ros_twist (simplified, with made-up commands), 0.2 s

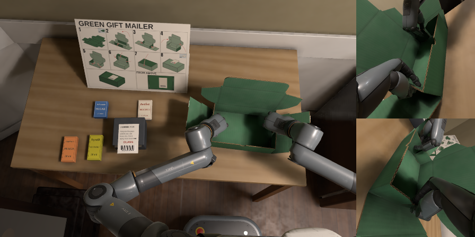R 538 -133 44, 36 -22 -91, 44 90 -4, 0, tips 15 34 123, 23 45 123, 6 45 64, -14 43 56. L 509 96 46, 18 11 -98, -64 77 -3, 0, tips 6 -45 120, 23 -46 121, 6 -45 64, -14 -42 56. Base. Camera 124 204 1213, 35 2 -94, 3 -100 -2

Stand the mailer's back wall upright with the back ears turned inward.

right_twist: {linear: {x: 0.015, y: 0.004, z: 0.000}, angular: {x: 0.02, y: 0.00, z: 0.13}}
right_gripper: {position: 0.000}
right_thumb: {thumb_x: 0.005, thumb_y: 0.003, thumb_z: -0.003}
right_index: {index_x: 0.000, index_y: 0.000, index_z: 0.000}
right_middle: {middle_x: 0.000, middle_y: 0.000, middle_z: 0.000}
right_ring: {ring_x: 0.000, ring_y: 0.000, ring_z: 0.000}
left_twist: {linear: {x: -0.017, y: -0.002, z: 0.001}, angular: {x: 0.00, y: 0.00, z: 0.06}}
left_gripper: {position: 0.000}
left_thumb: {thumb_x: 0.000, thumb_y: 0.000, thumb_z: 0.000}
left_index: {index_x: 0.000, index_y: 0.000, index_z: 0.000}
left_middle: {middle_x: 0.000, middle_y: 0.000, middle_z: 0.000}
left_ring: {ring_x: 0.000, ring_y: 0.000, ring_z: 0.000}
cmd_vel: {linear: {x: 0.000, y: 0.000}, angular: {z: 0.00}}
